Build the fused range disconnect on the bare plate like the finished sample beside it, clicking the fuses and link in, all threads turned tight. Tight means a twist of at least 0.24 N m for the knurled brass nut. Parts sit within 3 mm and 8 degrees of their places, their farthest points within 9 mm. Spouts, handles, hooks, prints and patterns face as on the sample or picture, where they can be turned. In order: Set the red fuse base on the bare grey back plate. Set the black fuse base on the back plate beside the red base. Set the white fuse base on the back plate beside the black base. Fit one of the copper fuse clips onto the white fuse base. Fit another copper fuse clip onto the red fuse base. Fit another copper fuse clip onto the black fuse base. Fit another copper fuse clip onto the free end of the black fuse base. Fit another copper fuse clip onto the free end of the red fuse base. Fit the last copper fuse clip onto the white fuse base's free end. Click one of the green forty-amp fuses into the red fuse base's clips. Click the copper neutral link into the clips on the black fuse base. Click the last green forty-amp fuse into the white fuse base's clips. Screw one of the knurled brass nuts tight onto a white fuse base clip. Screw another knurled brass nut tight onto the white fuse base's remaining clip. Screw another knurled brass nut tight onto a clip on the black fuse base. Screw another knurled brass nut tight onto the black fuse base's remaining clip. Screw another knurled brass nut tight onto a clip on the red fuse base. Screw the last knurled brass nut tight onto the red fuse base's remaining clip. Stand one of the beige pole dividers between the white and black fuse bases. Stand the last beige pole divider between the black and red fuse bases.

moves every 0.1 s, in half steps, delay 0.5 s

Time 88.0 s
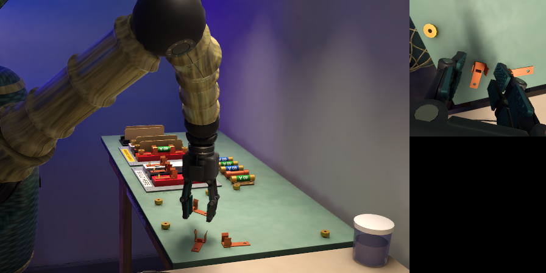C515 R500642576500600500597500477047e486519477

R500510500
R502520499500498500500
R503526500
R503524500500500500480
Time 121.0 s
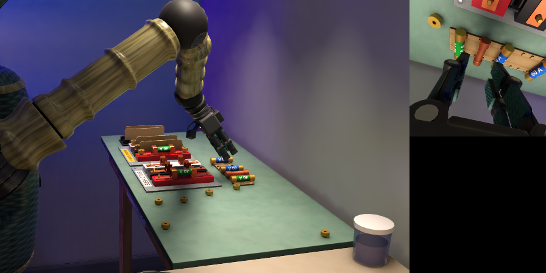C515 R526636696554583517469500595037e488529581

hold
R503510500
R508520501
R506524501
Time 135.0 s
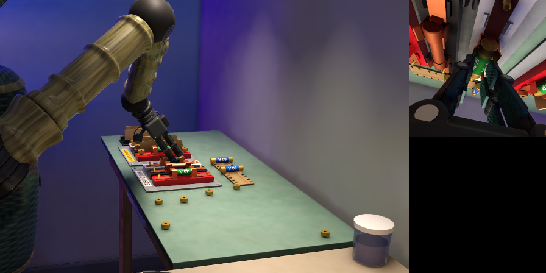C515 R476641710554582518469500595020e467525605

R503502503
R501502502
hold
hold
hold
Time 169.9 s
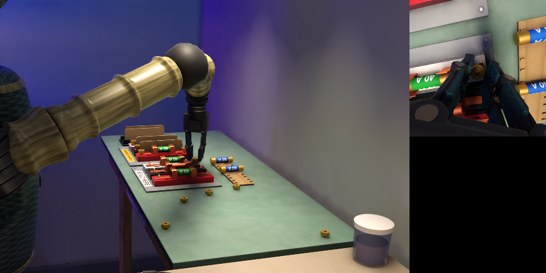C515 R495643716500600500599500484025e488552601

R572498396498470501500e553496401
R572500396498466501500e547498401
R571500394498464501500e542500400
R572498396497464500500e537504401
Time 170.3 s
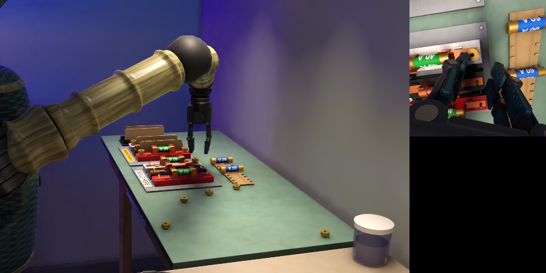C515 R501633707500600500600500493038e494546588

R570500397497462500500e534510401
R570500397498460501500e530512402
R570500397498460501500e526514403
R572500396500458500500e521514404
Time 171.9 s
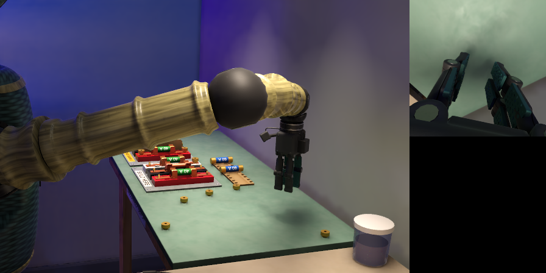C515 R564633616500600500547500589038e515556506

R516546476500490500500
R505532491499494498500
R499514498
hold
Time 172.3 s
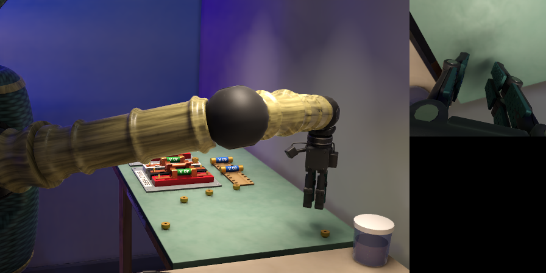C515 R579639593500600500524500597038e515563494

hold
R498500501
hold
hold
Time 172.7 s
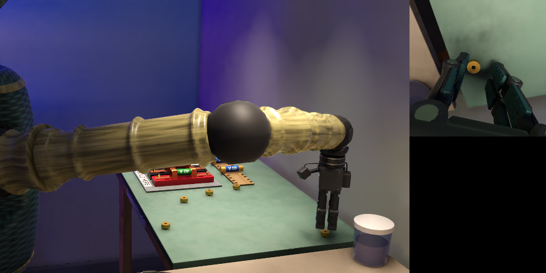C515 R581647590500600500519500598038e515566493

R498498501
hold
R500498503
hold
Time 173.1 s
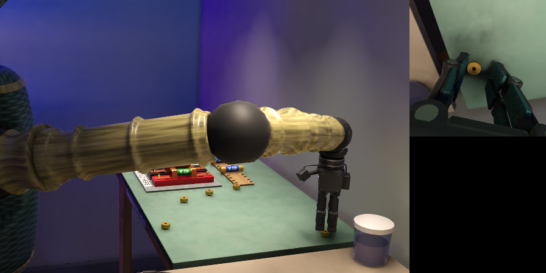C515 R581647590500600500519500598038e515566493

R498498501
hold
R497502497
R498508491500502500500
R498514488
R498518491
R497518497500500500475
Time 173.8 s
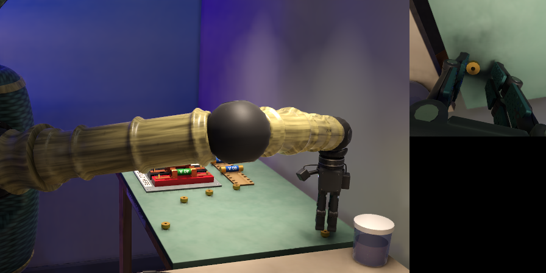C515 R581647590500600500519500598038e515566493

R498510501
hold
R498500501
hold
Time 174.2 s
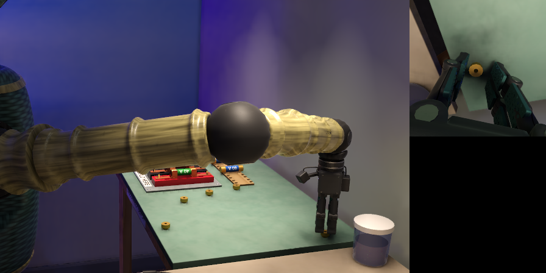C515 R581649588500600500520500598038e515567492

hold
R500500500500500500494
hold
hold
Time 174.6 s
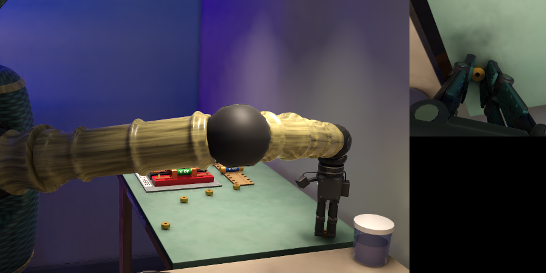C515 R581651588500600500520500598019e515567492

hold
R497480503500498500500e498498494
R492456506500496500500e495488494
R477430522500488500500e493472501
R453418544500480500500e492462509
R432432565500474500500e497466521
R416456578500470500500e500472531
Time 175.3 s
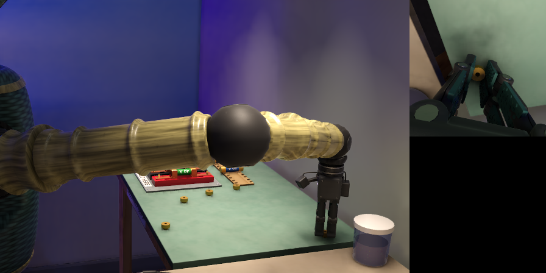C515 R581649588500600500519500598018e515567492

R409478584498466501500e502480537
R407488588498464501500e506486547
R405496589501462502500e507490552
R405500589501460502500e506490555
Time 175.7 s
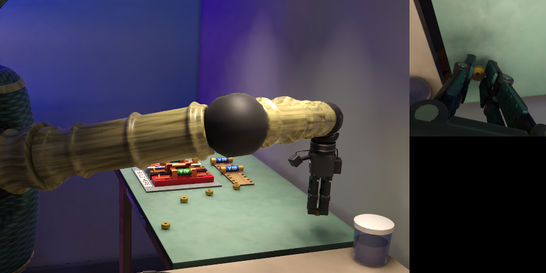C515 R572635597500600501506499600018e514560493

R406500587500460500500e506492560
R406500587500458500500e505494566
R407500588501456502500e504494570
R407500588501456502500e502494574
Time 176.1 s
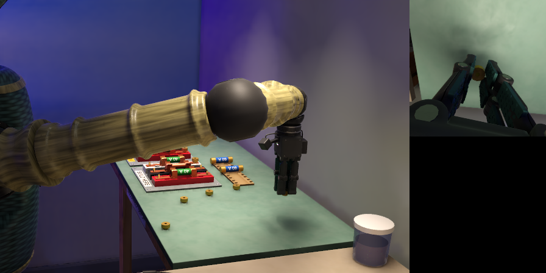C515 R549632618501600500475500597018e515556503

R406500587501456502500e501500580
R406500587500456500500e498500582
R406500587500456500500e495500588
R406500587500456500500e492502590
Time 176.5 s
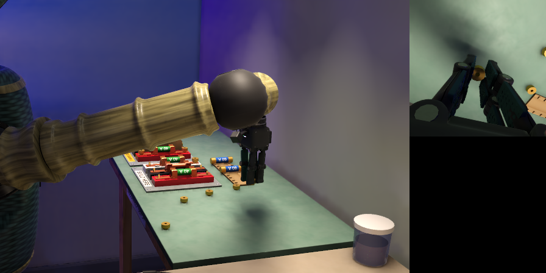C515 R531632634501600500449500586018e516555518

R406500587501456502500e489506593
R406500587501458502500e484506594
R407500588501460502500e480504595
R406500587500462500500e474504597
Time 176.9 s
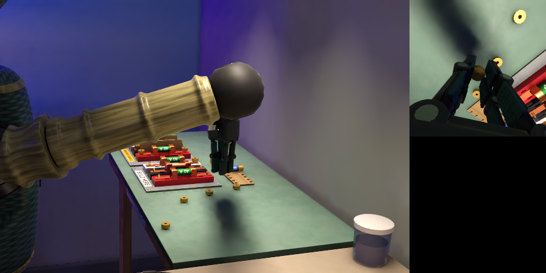C515 R510632653501600500424501564018e515554536

R406500587500464500500e470506598
R406498587501464502500e466508596
R409502584501468502500e462508595
R410506580502472499500e459512591
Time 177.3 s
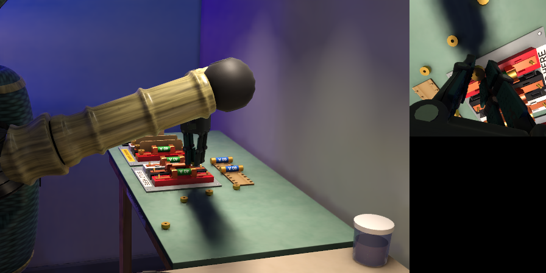C515 R490632673500600500407500537018e512555557

R424518568502478499500e464520579
R444530552500482500500
R468532530501488502500
R486528512503494500500
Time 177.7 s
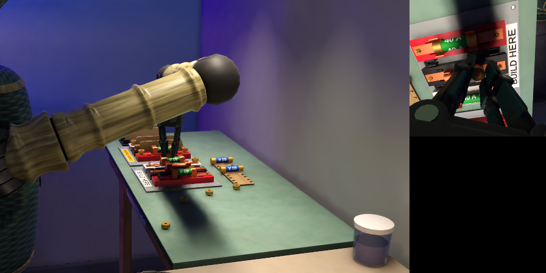C515 R470632691500600500401500511018e504556579

R497516503
hold
hold
hold
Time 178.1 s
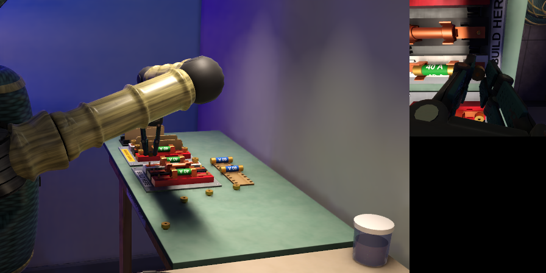C515 R457638703500600500400500496018e497560593

hold
hold
R500500497
R502500496
hold
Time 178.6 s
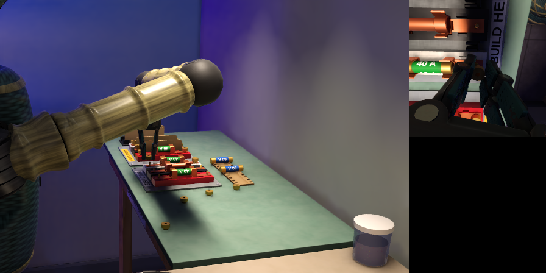C515 R456639704500600501400500496018e497561593

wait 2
R501502502
R503506500
R503510500
R500512500
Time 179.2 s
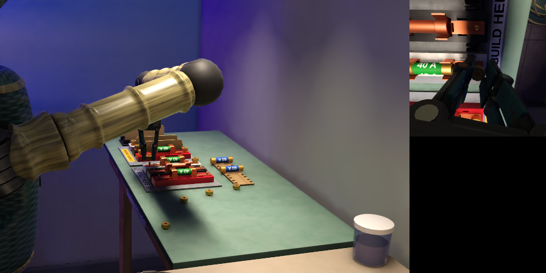C515 R457639703500600501400500496018e498561593

R498512501
R500512500500506500490e501510504
R500506500500544500500e498498501
R500502500500584500500
R500500500500602500500e488472505
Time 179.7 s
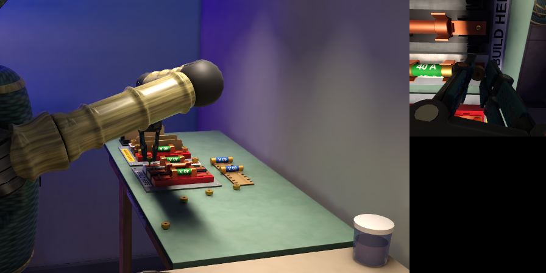C515 R457642703500600500400500496018e498562593

R500500500500606500500
R500500500500606500500e486468502
R502498499502604499500
R502498499502606499500e484466503
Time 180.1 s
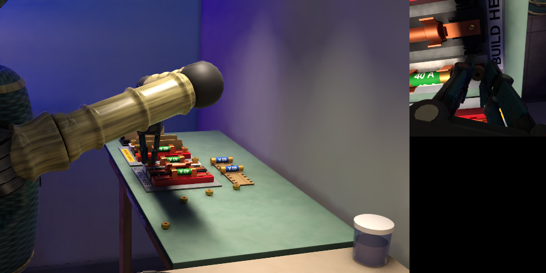C515 R457643703500600500404500528018e497561594

R502498499502606499500
R502498499502606499500e478460505
R502498499500604497500
R502498499500606497500e474458506
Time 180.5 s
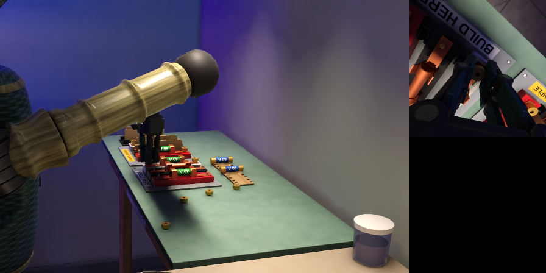C515 R457643703500600500453500588018e494554594

R502498499500610497500
R502498499500610497500e465452508
R502498499500610497500
R503498497500610497500e456448510
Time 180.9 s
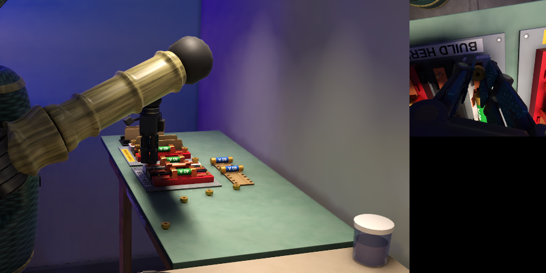C515 R457643703499600500539501592018e489546596

R503496497500612497500
R503496497500610497500e449450514
R503496497500610497500
R503496497500610497500e440452519
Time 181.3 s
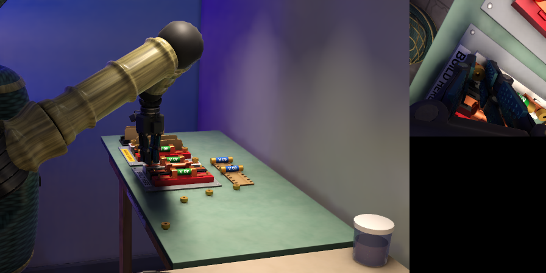C515 R457643704499600500590501543018e483537597

R503496497500612497500
R503496497500608497500e433456522
R503496497500600497500e440464519
R504494499500594497500e465480511
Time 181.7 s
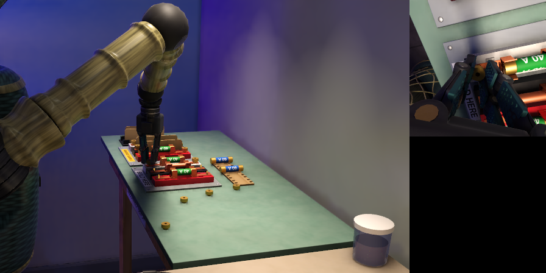C515 R457644703499600500588501452018e472527600

R504494499499592498500e488492505
R504494499500592497500e500498500
R504494499500592497500e491494502
R504494499500592500500e490494501
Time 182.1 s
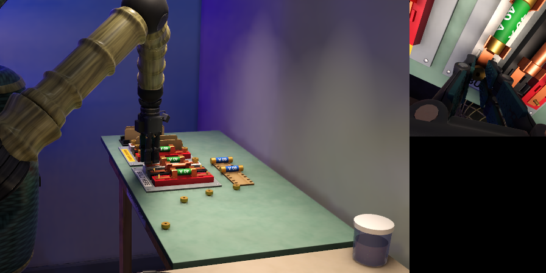C515 R457644703499600500528501404018e460518604

R504494499502578499500e494496499
R504494499502542499500
hold
hold
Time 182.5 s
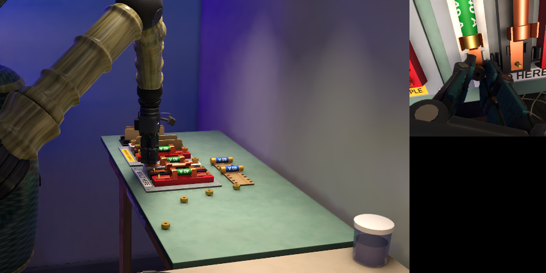C515 R457644703499600500460500408018e459518605

R502494499499452498510e531514487
R499492498499406498507
R499494498500390500500e565536477
R500500500500390500500
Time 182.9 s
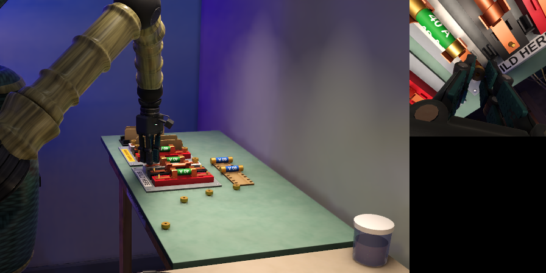C515 R457644703499600500437500423018e458517605

R498502501498390501500e560548481
R498502501498388501500e557552484
R500500500500390500500e551550486
R500500500500390500500
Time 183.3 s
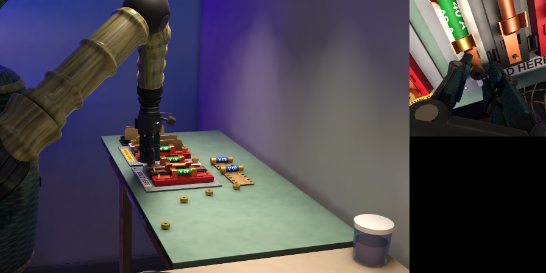C515 R457643703500600500487500401025e467522602

R500500500499390498500e541548489
R500500500497390500500
R500500500498392501500e534546490
R498500501500394500500
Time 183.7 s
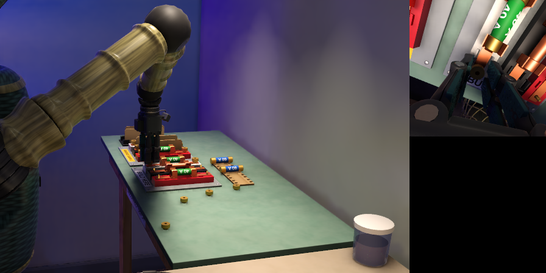C515 R457643703500600500565500424025e479533598

R497502500500394500500e528542493
R499500498498394501500
R500500500498396501500e523540494
R501500502500396500500e520540496
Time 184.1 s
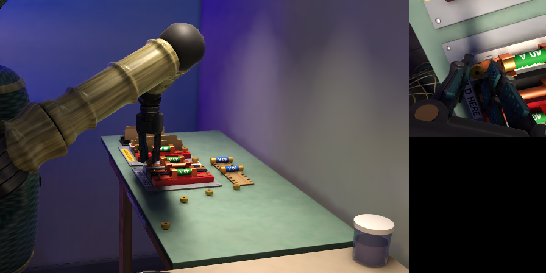C515 R457643703500600500600500496025e487543596

R500500500500394500500e519540497
R500500500500394500500
R500500500500396500500e515532496
R497500500499394498500e513532497
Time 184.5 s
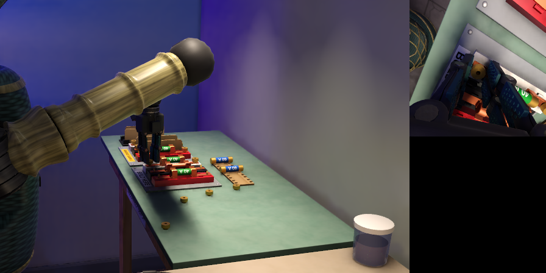C515 R457643703500600500572500569025e493551594

R497502500499394498500e512532498
R500500500498394501500
R500500500498396501500e510528497
R500498500500394500500e510528497
